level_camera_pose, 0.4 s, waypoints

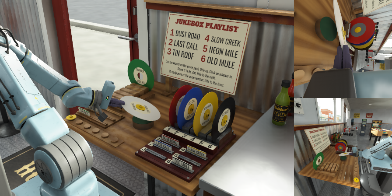R -117 525 1027, 87 39 31, 41 -91 2, 1. Base. Camera 647, -1 44 90, 100 3 0
R471631507587539531541409502001 B500500500

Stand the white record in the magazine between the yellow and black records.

R472615504575564515566426487000
